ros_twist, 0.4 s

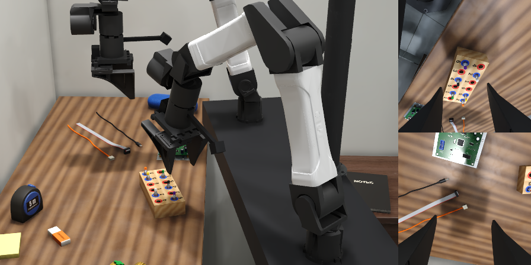R 359 -319 188, 1 1 -100, 1 100 1, 75. L 272 -9 129, 18 -28 -94, 85 52 0, 61. Camera 421 1232 784, -13 -90 -42, -99 15 0

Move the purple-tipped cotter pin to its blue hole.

right_twist: {linear: {x: 0.000, y: 0.000, z: 0.000}, angular: {x: 0.00, y: 0.00, z: 0.00}}
right_gripper: {position: 0.075}
left_twist: {linear: {x: -0.097, y: 0.141, z: 0.090}, angular: {x: 0.00, y: 0.00, z: 0.00}}
left_gripper: {position: 0.075}
